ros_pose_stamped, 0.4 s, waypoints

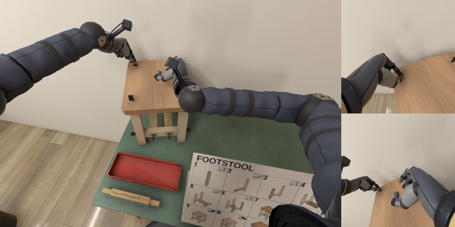R 611 -79 365, 70 59 -40, 70 -69 19, 18, tips 17 24 107, 17 69 107, 6 43 74, -10 40 66, -21 39 60. L 754 19 323, 5 -39 -92, -100 5 -7, 0, tips 16 -37 124, 16 -53 126, 6 -45 62, -10 -43 56, -22 -42 51. Base. Head -11 51. Camera 125 -15 710, 62 -13 -77, -20 -98 0
right_pose: {position: {x: 0.6111, y: -0.0790, z: 0.3650}, orientation: {x: -0.753, y: -0.368, z: -0.529, w: 0.135}}
right_gripper: {position: 0.0176}
right_thumb: {thumb_x: 0.0172, thumb_y: 0.0237, thumb_z: 0.1068}
right_index: {index_x: 0.0173, index_y: 0.0693, index_z: 0.1074}
right_middle: {middle_x: 0.0062, middle_y: 0.0433, middle_z: 0.0742}
right_ring: {ring_x: -0.0100, ring_y: 0.0405, ring_z: 0.0661}
right_little: {little_x: -0.0211, little_y: 0.0394, little_z: 0.0598}
left_pose: {position: {x: 0.7537, y: 0.0194, z: 0.3230}, orientation: {x: 0.671, y: -0.714, z: 0.163, w: 0.118}}
left_gripper: {position: 0.0000}
left_thumb: {thumb_x: 0.0157, thumb_y: -0.0368, thumb_z: 0.1237}
left_index: {index_x: 0.0164, index_y: -0.0527, index_z: 0.1258}
left_middle: {middle_x: 0.0062, middle_y: -0.0450, middle_z: 0.0624}
left_ring: {ring_x: -0.0098, ring_y: -0.0429, ring_z: 0.0559}
left_little: {little_x: -0.0218, little_y: -0.0418, little_z: 0.0507}
base: {forward: 0.0000, left: 0.0000, turn_left: 0.000}
head: {pan: -0.200, tilt: 0.886}

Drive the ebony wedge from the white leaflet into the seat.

right_pose: {position: {x: 0.6111, y: -0.0788, z: 0.3650}, orientation: {x: -0.753, y: -0.368, z: -0.529, w: 0.135}}
right_gripper: {position: 0.0178}
right_thumb: {thumb_x: 0.0171, thumb_y: 0.0236, thumb_z: 0.1068}
right_index: {index_x: 0.0175, index_y: 0.0686, index_z: 0.1074}
right_middle: {middle_x: 0.0062, middle_y: 0.0434, middle_z: 0.0738}
right_ring: {ring_x: -0.0102, ring_y: 0.0402, ring_z: 0.0652}
right_little: {little_x: -0.0209, little_y: 0.0394, little_z: 0.0595}
left_pose: {position: {x: 0.7540, y: 0.0192, z: 0.3158}, orientation: {x: 0.671, y: -0.714, z: 0.163, w: 0.118}}
left_gripper: {position: 0.0004}
left_thumb: {thumb_x: 0.0207, thumb_y: -0.0689, thumb_z: 0.1076}
left_index: {index_x: 0.0234, index_y: -0.0196, index_z: 0.1067}
left_middle: {middle_x: 0.0062, middle_y: -0.0450, middle_z: 0.0644}
left_ring: {ring_x: -0.0098, ring_y: -0.0429, ring_z: 0.0569}
left_little: {little_x: -0.0218, little_y: -0.0418, little_z: 0.0517}
head: {pan: -0.198, tilt: 0.886}
